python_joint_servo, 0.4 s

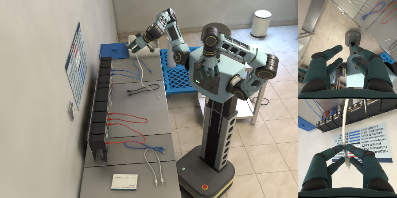R joints 20 135 22 123 100 -102 2, 351 -401 1440, 35 -68 -64, 89 46 0, 3, tips 18 -16 130, 19 3 130, -19 12 130, -19 -13 130. L joints 168 30 -119 83 -27 115 -40, 316 156 1500, 0 0 -100, 0 -100 0, 22, tips 19 19 131, 19 -19 131, -19 -19 131, -19 19 132. Torso joints 838. Base. Camera 1188 807 2325, -46 -59 -67, -76 65 -6
right.servo_j([0.344, 2.361, 0.385, 2.147, 1.751, -1.778, 0.032])
right.gripper.move(0.003)
right.move_thumb(0.018, -0.016, 0.130)
right.move_index(0.019, 0.003, 0.130)
right.move_middle(-0.019, 0.012, 0.130)
right.move_ring(-0.019, -0.013, 0.130)
left.servo_j([2.939, 0.517, -2.084, 1.445, -0.473, 2.011, -0.701])
left.gripper.move(0.022)
left.move_thumb(0.019, 0.019, 0.131)
left.move_index(0.019, -0.019, 0.131)
left.move_middle(-0.019, -0.019, 0.131)
left.move_ring(-0.019, 0.019, 0.132)
torso.move(0.838)
base.move(0.000, 0.000, 0.000)

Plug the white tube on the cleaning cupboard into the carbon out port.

right.servo_j([0.345, 2.360, 0.384, 2.149, 1.750, -1.777, 0.032])
right.gripper.move(0.000)
right.move_thumb(0.018, -0.005, 0.126)
right.move_index(0.019, -0.014, 0.120)
right.move_middle(-0.019, -0.004, 0.123)
right.move_ring(-0.019, 0.005, 0.122)
left.move_thumb(0.019, 0.019, 0.132)
